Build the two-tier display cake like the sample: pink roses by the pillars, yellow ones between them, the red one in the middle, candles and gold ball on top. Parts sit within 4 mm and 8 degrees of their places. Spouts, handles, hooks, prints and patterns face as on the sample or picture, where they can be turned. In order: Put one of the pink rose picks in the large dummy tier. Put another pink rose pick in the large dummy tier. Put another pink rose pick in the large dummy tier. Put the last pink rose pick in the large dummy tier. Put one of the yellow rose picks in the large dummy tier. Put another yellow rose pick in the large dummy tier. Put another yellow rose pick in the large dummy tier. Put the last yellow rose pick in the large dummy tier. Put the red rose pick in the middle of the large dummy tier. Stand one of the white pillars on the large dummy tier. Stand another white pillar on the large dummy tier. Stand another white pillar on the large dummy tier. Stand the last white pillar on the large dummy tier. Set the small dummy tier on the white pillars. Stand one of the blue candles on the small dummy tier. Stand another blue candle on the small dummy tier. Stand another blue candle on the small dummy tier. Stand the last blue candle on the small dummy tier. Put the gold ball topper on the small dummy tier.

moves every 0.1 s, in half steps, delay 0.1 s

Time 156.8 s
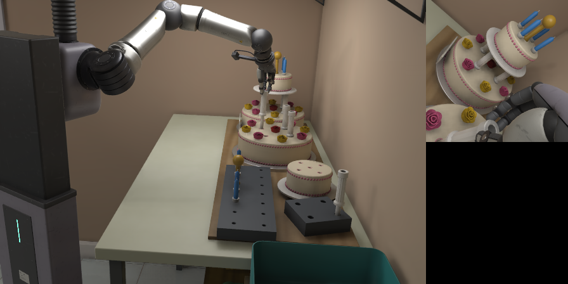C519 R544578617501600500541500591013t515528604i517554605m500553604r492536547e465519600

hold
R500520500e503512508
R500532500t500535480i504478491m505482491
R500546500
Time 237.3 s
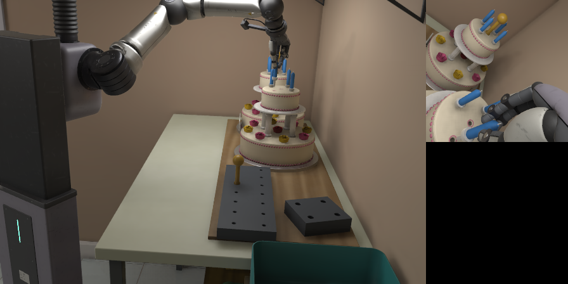C519 R551554600500600500551500586004t513531604i521548605m505547605r492536546e469514593

R498518497502500499500
R498524497
R498524497
R496516498502500499500
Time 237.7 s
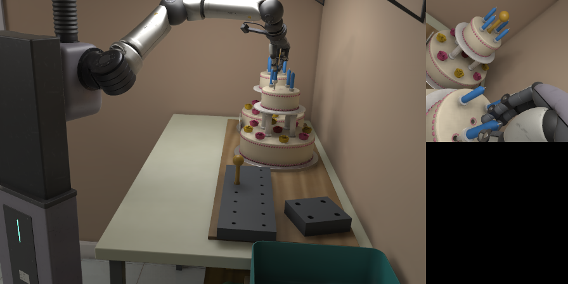C519 R551557600500600501551499586004t513531604i521548605m505547605r492536546e469514594

hold
hold
hold
hold
R497508499
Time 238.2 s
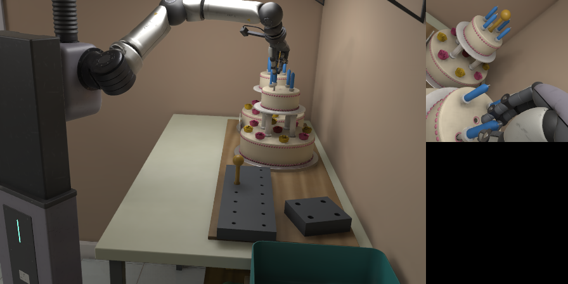C519 R551558600501600502551498586004t513531604i521548605m505547605r492536546e469514594

R498516497
R498524497
R499526498e505512508
R499524498
